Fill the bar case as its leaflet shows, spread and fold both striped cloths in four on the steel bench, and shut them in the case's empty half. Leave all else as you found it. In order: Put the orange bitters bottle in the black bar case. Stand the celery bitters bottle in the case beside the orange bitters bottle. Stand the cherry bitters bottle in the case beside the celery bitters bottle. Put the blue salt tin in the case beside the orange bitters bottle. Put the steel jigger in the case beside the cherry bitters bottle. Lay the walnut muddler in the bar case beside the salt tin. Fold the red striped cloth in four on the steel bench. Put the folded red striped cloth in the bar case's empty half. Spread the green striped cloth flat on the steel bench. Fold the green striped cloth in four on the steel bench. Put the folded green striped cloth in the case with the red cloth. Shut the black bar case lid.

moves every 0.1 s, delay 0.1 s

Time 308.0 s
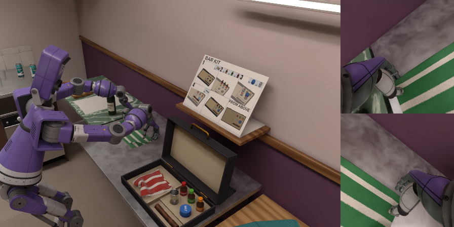C529 R465761646470593478575537555055t515511625i521580625m504581625r487582622e427709576 L420761706470593478426462445025t515473624i521433625m504433625r487434622e346689688

Rm500503500
R502498501i500506500 L502497501
R504491502i500505501 L504490503
R504483505500499501500m500499501 L504481504e503489498
R502476508501497500500i500496501m500498500 L503472504500501499500e500484500
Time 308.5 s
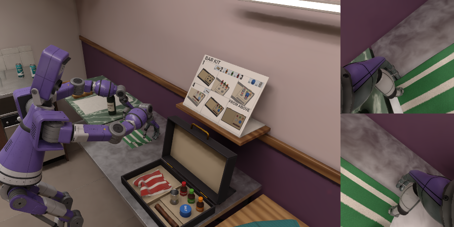C529 R466758646470593477574537555060t515511625i521588625m504585625r487582622e427707578 L421759707469593478426462445024t515473624i521434625m504434625r487433622e346687687

R498478509502493499500i500495500m500498500 L493469502501504497500e484480510
R493486509504487499500i500495500 L478472497503508493500
R489494508505483500500 L465475493504511490500
R486498507505482500500 L459476490504513489500
R485499506505482499500 L458477488504513490500
